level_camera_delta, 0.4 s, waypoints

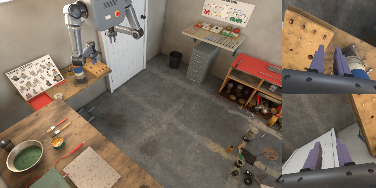R -309 989 1796, 0 100 0, -87 0 -49, 35. L -475 1070 1501, 0 100 0, -42 0 -91, 24. Base. Camera 1266, 1 72 70, 100 -1 0

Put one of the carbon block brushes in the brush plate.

R500500500 L484628527500534499500 B500500500
